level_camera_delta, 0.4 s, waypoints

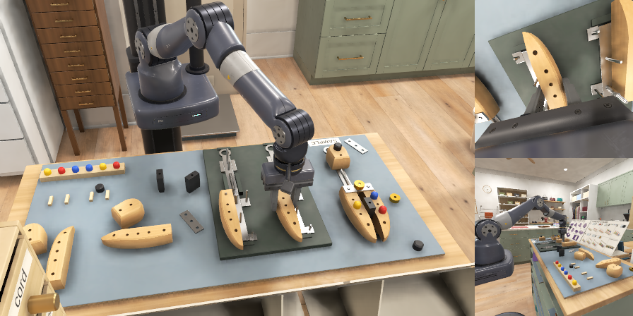R 119 716 681, 0 100 0, -99 0 -17, 37. Base. Camera 766, 1 64 77, 100 -1 0

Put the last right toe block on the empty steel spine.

R500501499500500500515 B500500500
